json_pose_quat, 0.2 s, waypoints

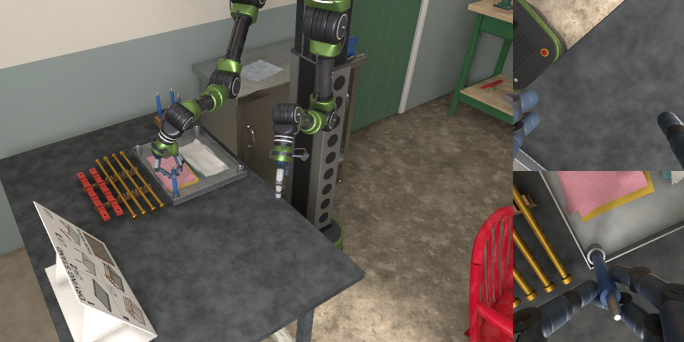R 630 81 928, -7 3 -100, -93 35 8, 1, tips 0 -9 142, 12 18 147, -12 2 144. L 369 376 961, 1 0 -100, 71 70 0, 113, tips 0 66 146, 12 -64 146, -12 -64 147. Base. Camera 1122 1303 1918, -46 -65 -61, -82 58 0
{"right": {"position": [0.630, 0.081, 0.928], "rotation": [0.021, 0.570, -0.820, -0.035], "gripper": 0.001, "thumb": [0.000, -0.009, 0.142], "index": [0.012, 0.018, 0.147], "middle": [-0.012, 0.002, 0.144]}, "left": {"position": [0.369, 0.376, 0.961], "rotation": [0.003, 0.384, 0.923, -0.001], "gripper": 0.113, "thumb": [0.000, 0.066, 0.146], "index": [0.012, -0.064, 0.146], "middle": [-0.012, -0.064, 0.147]}, "base": [0.000, 0.000, 0.000]}

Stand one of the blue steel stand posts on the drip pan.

{"right": {"position": [0.630, 0.082, 0.929], "rotation": [0.020, 0.570, -0.820, -0.036], "gripper": 0.007, "thumb": [0.000, -0.013, 0.142], "index": [0.012, 0.021, 0.146], "middle": [-0.012, 0.007, 0.144]}, "left": {"thumb": [0.000, 0.065, 0.146]}}
